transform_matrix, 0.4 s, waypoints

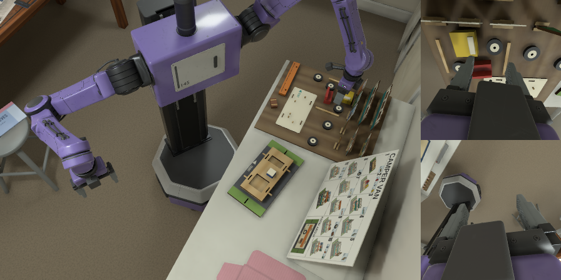R 330 -460 230, 0 0 -100, 0 -100 0, 94. L 348 514 91, 0 -1 -100, 44 -90 1, 62. Base. Camera 900 -333 1298, -45 21 -87, 46 89 -3
right matrix: 1.000 0.001 0.001 0.330 0.001 -1.000 0.002 -0.460 0.001 -0.002 -1.000 0.230; gripper: 0.094
left matrix: 0.896 0.445 -0.002 0.348 0.445 -0.896 -0.011 0.514 -0.006 0.009 -1.000 0.091; gripper: 0.062
base: 0.000 0.000 0.000

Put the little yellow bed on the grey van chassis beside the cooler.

right matrix: 1.000 0.002 0.001 0.330 0.002 -1.000 0.001 -0.460 0.001 -0.001 -1.000 0.230
left matrix: 0.780 0.625 0.003 0.329 0.625 -0.780 -0.001 0.572 0.002 0.003 -1.000 0.075
